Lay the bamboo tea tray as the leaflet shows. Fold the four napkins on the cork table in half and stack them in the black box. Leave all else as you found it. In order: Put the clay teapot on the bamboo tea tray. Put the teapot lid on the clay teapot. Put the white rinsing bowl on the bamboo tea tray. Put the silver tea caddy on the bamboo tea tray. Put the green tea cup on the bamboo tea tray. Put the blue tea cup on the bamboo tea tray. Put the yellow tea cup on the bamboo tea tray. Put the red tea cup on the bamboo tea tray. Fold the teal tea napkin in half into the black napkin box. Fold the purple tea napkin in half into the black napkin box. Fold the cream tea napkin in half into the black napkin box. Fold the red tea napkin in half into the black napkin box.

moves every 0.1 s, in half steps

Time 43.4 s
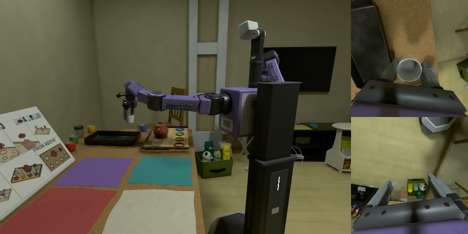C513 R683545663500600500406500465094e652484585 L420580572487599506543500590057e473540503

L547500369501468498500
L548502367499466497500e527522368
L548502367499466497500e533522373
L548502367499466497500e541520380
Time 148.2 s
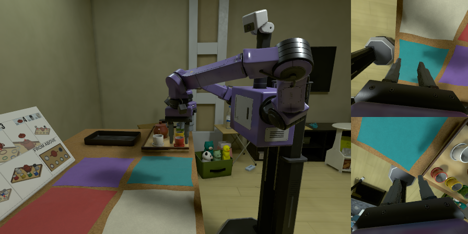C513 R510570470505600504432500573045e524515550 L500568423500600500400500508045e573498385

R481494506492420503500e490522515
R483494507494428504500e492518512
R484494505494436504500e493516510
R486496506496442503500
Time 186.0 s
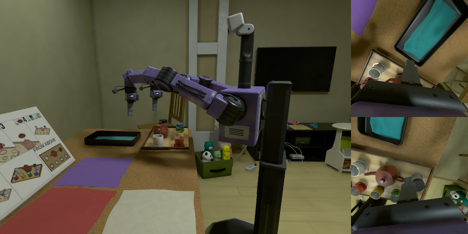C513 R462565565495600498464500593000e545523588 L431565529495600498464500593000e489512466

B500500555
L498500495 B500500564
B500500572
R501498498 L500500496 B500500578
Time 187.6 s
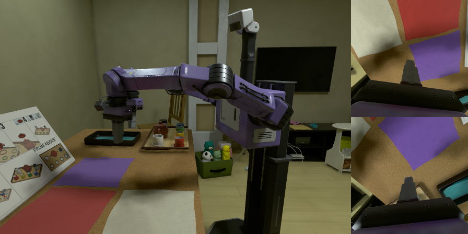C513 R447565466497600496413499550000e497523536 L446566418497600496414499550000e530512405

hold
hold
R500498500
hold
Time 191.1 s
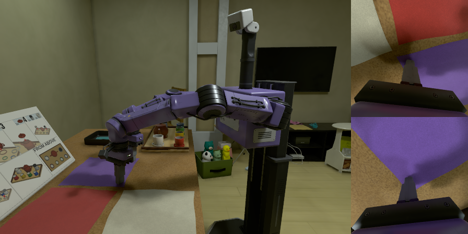C513 R447606466496600496414499550000e494540539 L445606419496600496414499550000e525527403

R576504501 L576506501
R580504501 L581506499
R583504500 L585506501
R583504500 L586506499
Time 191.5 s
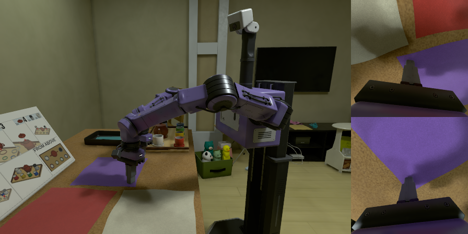C513 R458606466496600496414499550000e493538545 L456606419496600496414499550000e531519396

R583504500 L586506499e544466458
R584504498 L586506499e544472458
R583504500 L586506499
R584504498 L586506499
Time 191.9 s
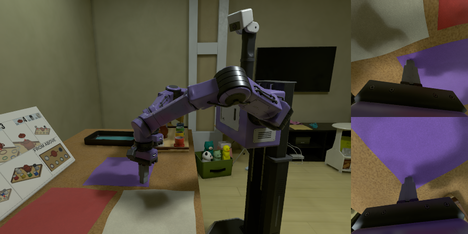C513 R470606466496600496414499550000e493535548 L468606419496600496414499550000e538514390

R583504500e501492516 L584506498
R583504500 L584506498
R583504500 L584506498
R583504500 L583506500
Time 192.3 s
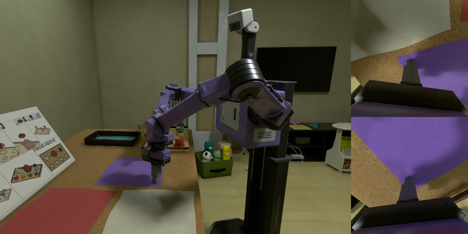C513 R482606466496600496414499550000e494533550 L480606419496600496414499550000e545510385

R581504499 L581506499
R572504499 L574506500e540488475
R564504499 L565506500e534492477
R549504500 L550504499
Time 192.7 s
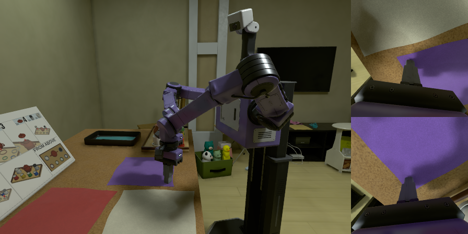C513 R492606466496600496414499550000e494531550 L490606419496600496414499550000e551507381

R537504499 L538504499
R524504501 L525504499
hold
hold
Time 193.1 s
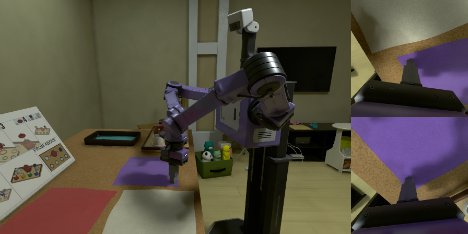C513 R497606466497600496414499550000e494530550 L495606419497600496414499550000e554506380

R504504500
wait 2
R502496501 L503496499
R497486501499500497510 L498488499498500499510
R488476501498496499507e501498512 L487476498497496501507
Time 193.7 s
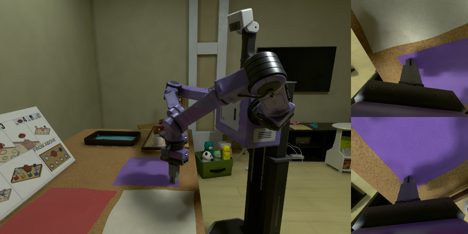C513 R497606466497600496414500550010e494530550 L495606419497600495414500550009e554506380

R475468501497490501511e500500518 L475468501495490502511
R464470504496482503500 L463470501492482503500
R455476504495476502514 L454476501489476503509
R452484507495472502500 L451482500487472504500
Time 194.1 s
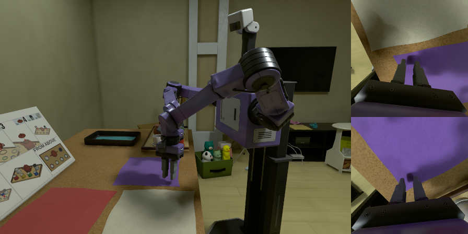C513 R492601467497600493409500542023e494530552 L490601419496600491409501542022e552503383

R450488506495470502510 L449484499487470504510
R447488507495468502500 L449486499487468504500
R447488507494468504508 L448486500487468504508
R448488505492468503500 L448488500486468506500
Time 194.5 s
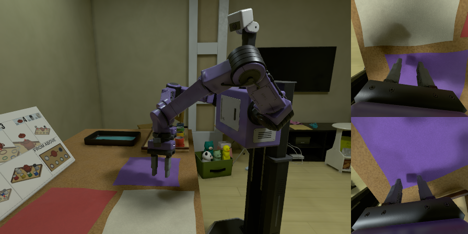C513 R484599467498599490404501527041e494532555 L482599419497599483404501527040e546501391

R447492507492470503503 L448492500486470506503
R447504507495470502500e497532514 L447502502488472505500e457510548
R448516509497472501500 L446514504492474503500e456522542
R452528509497478501500 L451526504495478502500e455532535
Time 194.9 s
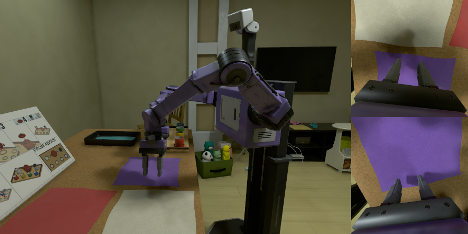C513 R476600469499599487401500511044e493536558 L474600419498597477401500512043e540501399

R460534509499482502500 L458534503497482501500
R472532506 L471534503
R485528503500494500500 L483528503
R495522502500498500500 L493522501
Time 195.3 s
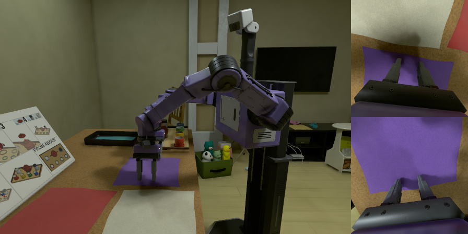C513 R471605470499599486400500505044e493541558 L469604420499597476400500506043e534506403

R500518500 L498516499499498502500
R500512500 L500512500
hold
hold
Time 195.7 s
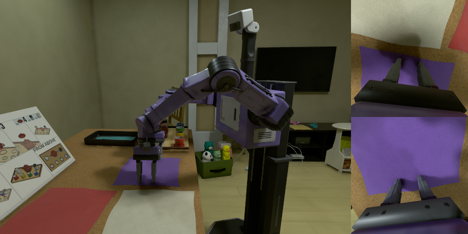C513 R471606470499599486400500505044e493542558 L469606420499597475400500505043e534507404

L500504500
hold
hold
hold
R500504500500500500495 L500504500501500498495
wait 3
